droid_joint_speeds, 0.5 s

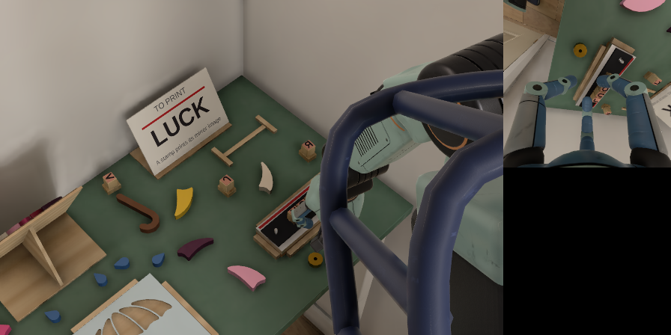R joints 13 16 134 2 11 -12, 373 -94 95, 20 -7 -98, 98 -3 20, 36, tips 0 -26 146, 22 13 146, -23 13 146. Torso joints 286. Camera -45 441 1152, 45 -39 -80, -65 -76 1

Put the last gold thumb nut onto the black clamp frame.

[-0.08, 0.20, -0.16, 0.02, 0.32, -0.95, 0.74, 0.000, 0.000, 0.000, 0.000, 0.000, 0.000, 0.000, 0.000, 0.000, 0.000]
